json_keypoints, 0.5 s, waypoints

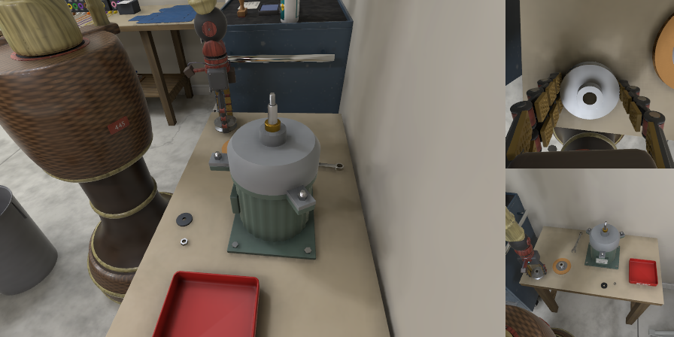R 374 246 741, 0 0 -100, 60 -80 0, 69. Camera 881 -316 1191, -45 60 -66, 83 55 -6
{"arm": {"points": [373.3, 245.7, 861.4, 347.3, 282.2, 741.4, 400.5, 210.4, 741.3]}}

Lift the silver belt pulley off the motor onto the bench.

{"arm": {"points": [373.5, 246.0, 860.7, 341.6, 290.1, 740.8, 406.3, 203.0, 740.6]}}
